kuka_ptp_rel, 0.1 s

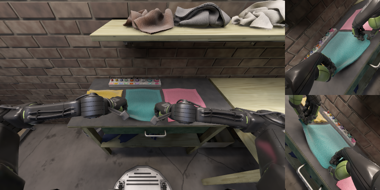R joints 66 46 -79 136 37 -82 69, 391 -91 815, 4 2 -100, 94 33 4, 10, tips 16 39 121, 20 61 124, 4 67 124, -13 63 122, -27 64 109. L joints 73 50 -79 137 44 -80 67, 397 104 848, 7 -2 -100, -93 35 -7, 0, tips 15 -51 120, 22 -55 125, 4 -56 125, -13 -51 121, -28 -53 109. Torso joints 308. Base. Head 0 45. Camera 103 0 1279, 71 0 -71, 0 -100 0

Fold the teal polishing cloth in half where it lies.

R: GRIP(16.7)
R: SET_ring({ring_x 0.0, ring_y -1.0, ring_z 0.0})
